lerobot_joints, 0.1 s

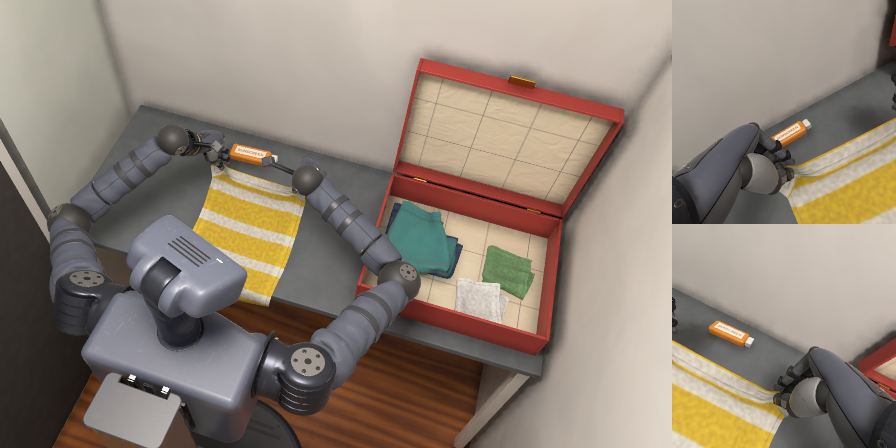R joints 74 23 -72 92 47 -74 70, 624 -10 145, 0 24 -97, 100 1 0, 0, tips 14 37 125, 21 52 126, 4 51 125, -12 47 122, -28 49 109. L joints 53 41 -41 98 50 -77 43, 624 201 145, 1 -24 -97, -100 0 -1, 0, tips 15 -39 124, 23 -53 126, 2 -51 126, -13 -47 122, -28 -49 109. Torso joints 653. Base. Camera -316 -331 1484, 54 12 -83, 31 -95 7
{"right_j1.pos": 73.9, "right_j2.pos": 23.4, "right_j3.pos": -71.9, "right_j4.pos": 91.5, "right_j5.pos": 46.8, "right_j6.pos": -74.0, "right_j7.pos": 69.6, "right_grip.pos": 0, "right_thumb_x.pos": 14.3, "right_thumb_y.pos": 37.5, "right_thumb_z.pos": 125.2, "right_index_x.pos": 21.3, "right_index_y.pos": 52.5, "right_index_z.pos": 126.3, "right_middle_x.pos": 3.5, "right_middle_y.pos": 51.4, "right_middle_z.pos": 125.4, "right_ring_x.pos": -12.4, "right_ring_y.pos": 47.4, "right_ring_z.pos": 122.1, "right_little_x.pos": -28.1, "right_little_y.pos": 49.1, "right_little_z.pos": 108.8, "left_j1.pos": 53.3, "left_j2.pos": 41.0, "left_j3.pos": -41.0, "left_j4.pos": 98.0, "left_j5.pos": 50.1, "left_j6.pos": -77.0, "left_j7.pos": 42.9, "left_grip.pos": 0, "left_thumb_x.pos": 14.7, "left_thumb_y.pos": -39.3, "left_thumb_z.pos": 124.3, "left_index_x.pos": 22.9, "left_index_y.pos": -53.3, "left_index_z.pos": 126.4, "left_middle_x.pos": 2.2, "left_middle_y.pos": -51.1, "left_middle_z.pos": 125.5, "left_ring_x.pos": -12.5, "left_ring_y.pos": -46.9, "left_ring_z.pos": 121.8, "left_little_x.pos": -27.7, "left_little_y.pos": -48.6, "left_little_z.pos": 108.9, "t1.pos": 653.5, "forward.pos": 0.0, "left.pos": 0.0, "turn_left.pos": 0.0}

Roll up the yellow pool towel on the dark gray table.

{"right_j1.pos": 73.1, "right_j2.pos": 21.4, "right_j3.pos": -73.3, "right_j4.pos": 86.5, "right_j5.pos": 44.5, "right_j6.pos": -70.8, "right_j7.pos": 67.7, "right_grip.pos": 0, "right_thumb_x.pos": 19.8, "right_thumb_y.pos": 73.3, "right_thumb_z.pos": 107.6, "right_index_x.pos": 19.0, "right_index_y.pos": 31.3, "right_index_z.pos": 116.9, "right_middle_x.pos": 4.7, "right_middle_y.pos": 41.4, "right_middle_z.pos": 120.3, "right_ring_x.pos": -12.3, "right_ring_y.pos": 47.7, "right_ring_z.pos": 122.0, "right_little_x.pos": -28.0, "right_little_y.pos": 49.0, "right_little_z.pos": 108.7, "left_j1.pos": 53.2, "left_j2.pos": 38.7, "left_j3.pos": -42.8, "left_j4.pos": 93.6, "left_j5.pos": 46.5, "left_j6.pos": -74.1, "left_j7.pos": 41.4, "left_grip.pos": 0, "left_thumb_x.pos": 19.8, "left_thumb_y.pos": -72.6, "left_thumb_z.pos": 107.4, "left_index_x.pos": 18.8, "left_index_y.pos": -32.0, "left_index_z.pos": 116.5, "left_middle_x.pos": 4.3, "left_middle_y.pos": -42.1, "left_middle_z.pos": 120.7, "left_ring_x.pos": -12.5, "left_ring_y.pos": -47.6, "left_ring_z.pos": 121.7, "left_little_x.pos": -27.5, "left_little_y.pos": -49.0, "left_little_z.pos": 108.7, "t1.pos": 653.6, "forward.pos": 0.0, "left.pos": 0.0, "turn_left.pos": 0.0}
